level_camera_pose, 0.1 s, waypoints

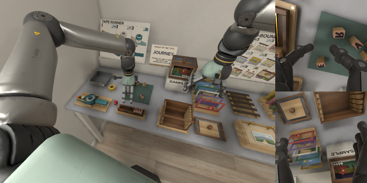R 298 357 330, 0 100 0, -91 0 41, 126, tips 0 -75 145, 23 74 147, 0 74 147, -23 74 147. L -54 535 482, -1 100 -4, 8 4 100, 29, tips 0 25 144, 23 -99 133, 0 -22 145, -23 -99 133. Base. Camera 615, 0 75 67, 100 0 0
R574589332500600500409500541126t500500500i500500500m500500500r500500500 L486634370499600496508504600029t500500500i500500500m500500500r500500500 B500500500

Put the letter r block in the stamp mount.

R575589332500600500409500541126 L483635379499600497502503600017t500491498i500498499m500511497r500498499
